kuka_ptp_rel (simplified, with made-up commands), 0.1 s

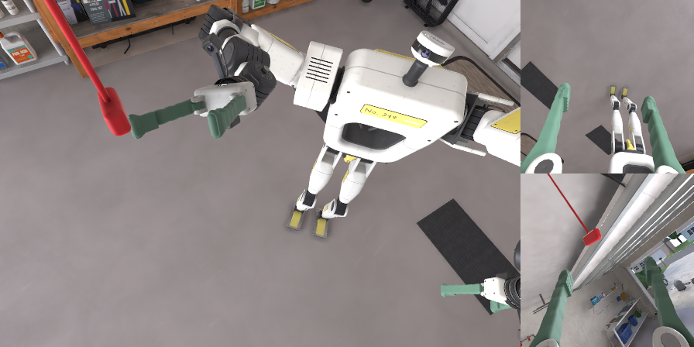R joints -18 126 61 95 -16 -46 139, 629 -468 1901, 84 -22 50, 2 -90 -43, 124. L joints 143 13 -136 62 -84 52 124, 595 290 1385, 0 0 -100, 0 -100 0, 124. Torso joints 583. Camera 833 -311 2251, -44 -6 -90, -28 96 7

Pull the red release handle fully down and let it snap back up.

R: PTP_REL {A1 0.89, A2 -1.94, A3 0.09, A4 3.59, A5 -1.24, A6 -1.70, A7 0.43}
L: PTP_REL {A1 0.02, A2 -0.10, A3 0.06, A4 0.02, A5 -0.04, A6 0.00, A7 0.09}
